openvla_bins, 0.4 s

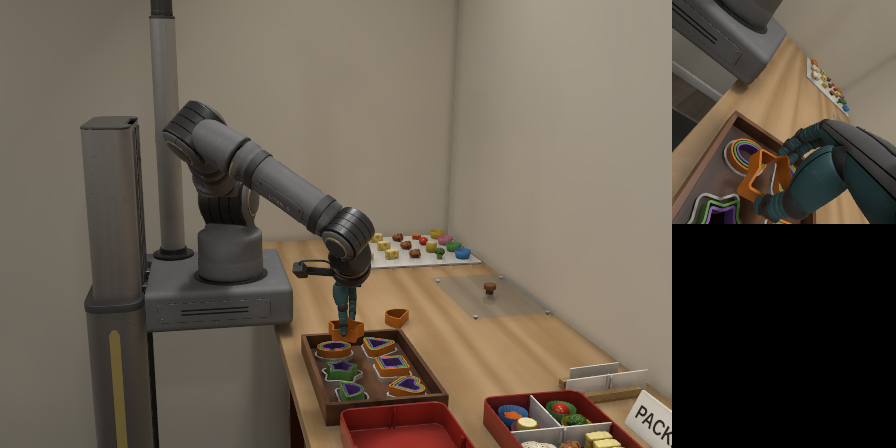R 16 170 1214, 0 97 25, 10 -25 96, 47, tips 13 10 105, 18 69 106, 3 70 105. Base. Camera 547, 1 -97 -24

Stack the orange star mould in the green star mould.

124 152 111 127 132 130 102 128 128 128 128 128 128 128 128 128 128 128 128
